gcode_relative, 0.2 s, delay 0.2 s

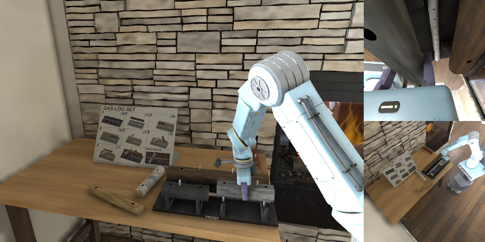R 422 -226 97, -11 -4 -99, 37 -93 0, 55. Base. Camera 189 520 615, 52 -78 -33, -84 -55 -2

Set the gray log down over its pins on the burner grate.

G91 G1 X0.1 Y0.0 Z-4.8 A0.0 B0.0 C0.0 S45.7
